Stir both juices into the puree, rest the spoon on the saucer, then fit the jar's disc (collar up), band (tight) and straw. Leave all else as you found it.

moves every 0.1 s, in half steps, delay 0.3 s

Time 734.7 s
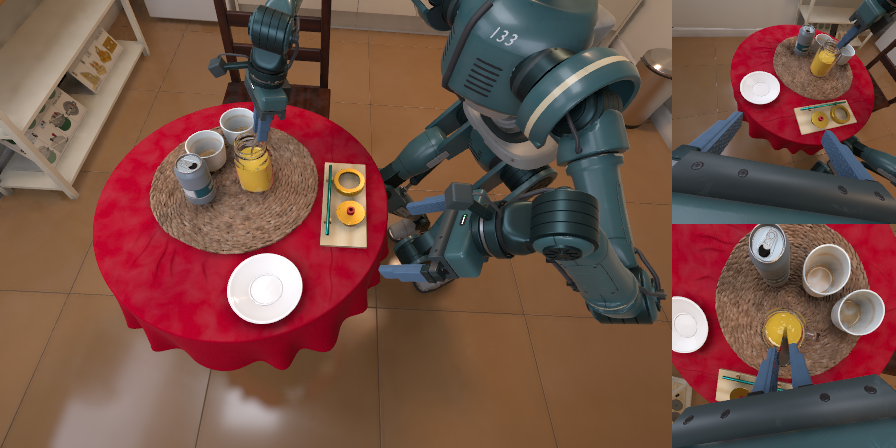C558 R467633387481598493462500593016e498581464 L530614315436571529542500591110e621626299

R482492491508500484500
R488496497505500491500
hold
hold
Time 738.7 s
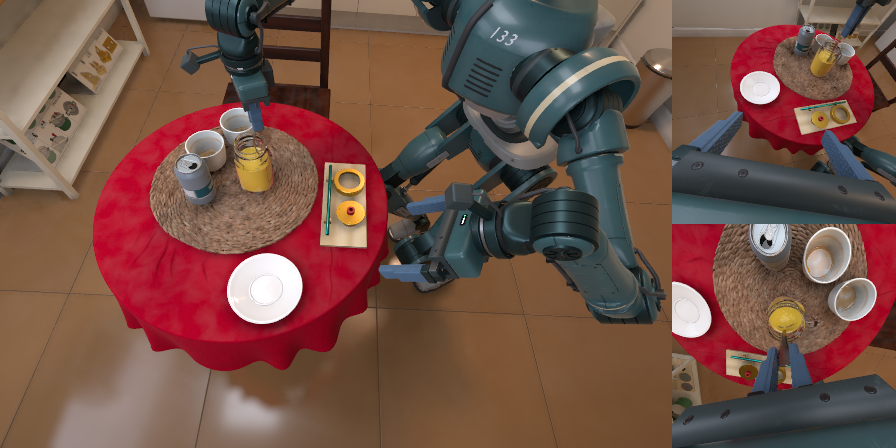C558 R467625385502600500463500593016e502580451 L531614315436571529542500591110e621626299

R484510526
R505510531
R525510525
R536508510
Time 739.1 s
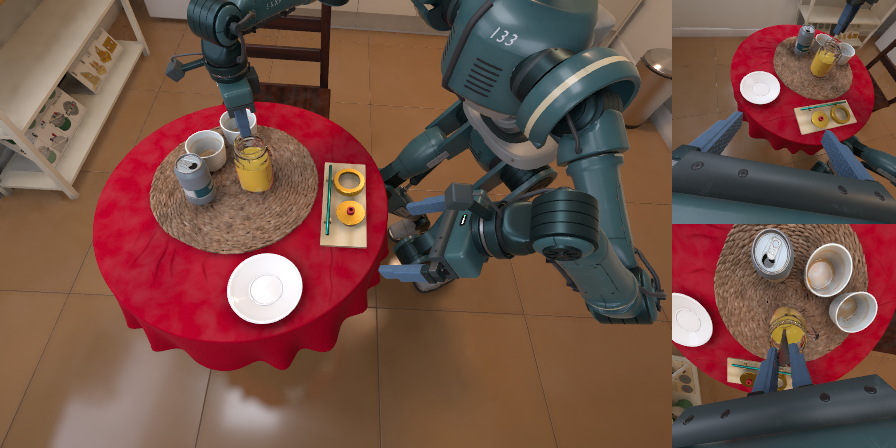C558 R461628385502600500463500593016e505582443 L530614315436571529542500591110e621626299

R531506488
R517506473
R495508469
R475506475
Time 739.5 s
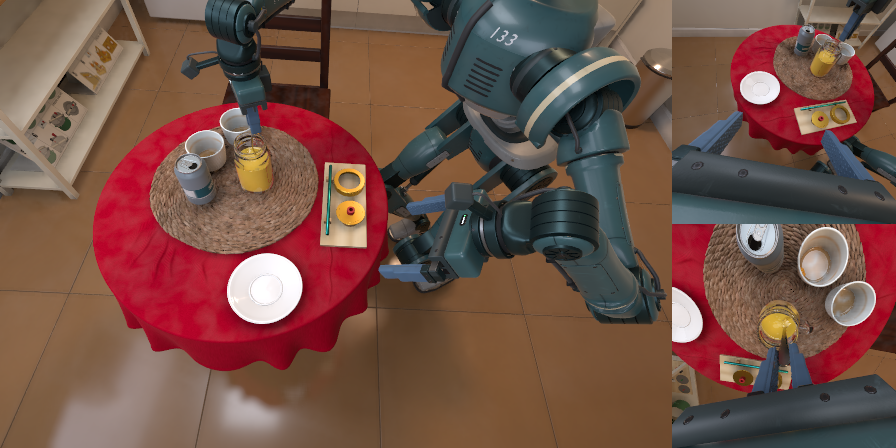C558 R466630388502600500463500593016e500582454 L531613315436571529542500591110e621626299

R467504492
R468502511
R484500526
R503498533
